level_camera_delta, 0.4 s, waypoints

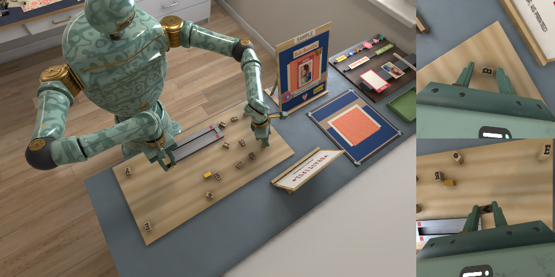R -123 807 310, 26 91 -33, -78 0 -63, 29. L 284 848 455, 42 90 -10, -23 0 -97, 50. Base. Camera 913, 3 88 47, 100 -3 0

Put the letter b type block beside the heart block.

R506500535501450499490 L500500500 B500500500
